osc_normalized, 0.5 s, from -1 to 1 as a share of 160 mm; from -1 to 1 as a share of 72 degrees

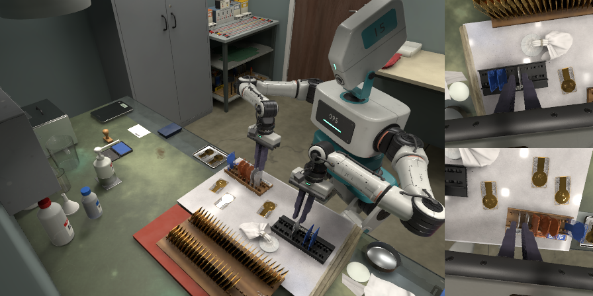R 420 -71 127, 11 4 -99, 34 -94 0, 13. L 419 212 117, 20 6 -98, 41 -91 3, 16. Base. Camera 914 750 942, -30 -74 -60, -92 40 -3

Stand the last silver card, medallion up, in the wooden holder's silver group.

[0.002, -0.002, 0.268, 0.000, 0.000, 0.000, 0.80, 0.009, -0.019, -0.148, 0.000, 0.000, 0.000, 0.75, 0.000, 0.000, 0.000]
